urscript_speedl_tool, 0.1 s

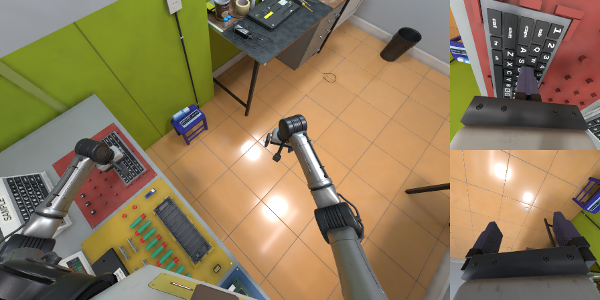R 239 713 300, 0 100 0, -97 0 26, 94. L -464 739 219, 0 100 0, -72 0 -70, 0. Camera 772, 0 93 36, 100 0 0

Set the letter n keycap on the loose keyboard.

speedl(in_tool([0.000, 0.000, 0.000, 0.00, 0.00, 0.00]), a=5) # right
rq_move(0) # right
speedl(in_tool([-0.011, 0.242, -0.020, 0.00, 0.00, 0.00]), a=5) # left
rq_move(184) # left
